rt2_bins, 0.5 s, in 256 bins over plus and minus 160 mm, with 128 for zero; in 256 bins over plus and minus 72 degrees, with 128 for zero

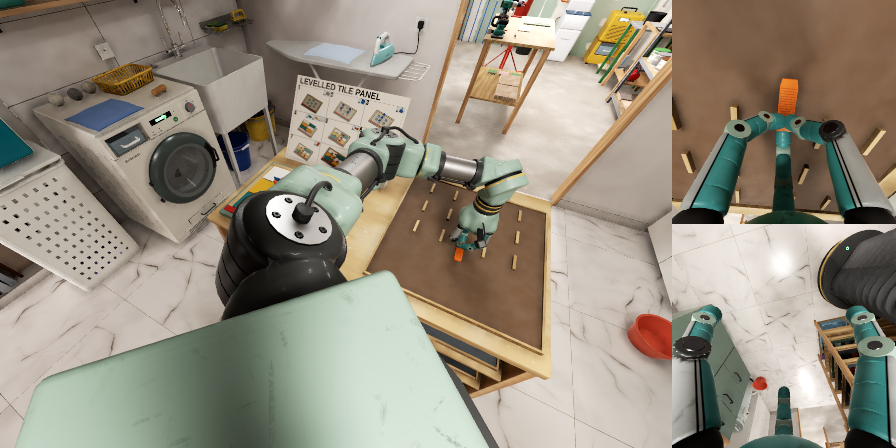R 345 -477 267, 0 0 -100, 0 100 0, 142, tips 0 -82 147, 71 41 147, -71 41 147. L 533 371 34, 0 0 -100, -99 12 0, 2, tips 0 7 145, 7 -2 144, -10 -7 146. Base. Head 71 50. Camera 51 72 643, 21 61 -76, 95 -33 0

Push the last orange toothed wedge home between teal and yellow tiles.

0 128 128 128 128 128 128 0 128 128 128 128 128 128 128 128 128 126 129 134 128 128 127 255 128 131 130 132 124 132 124 127 131 128 128 128 128 128
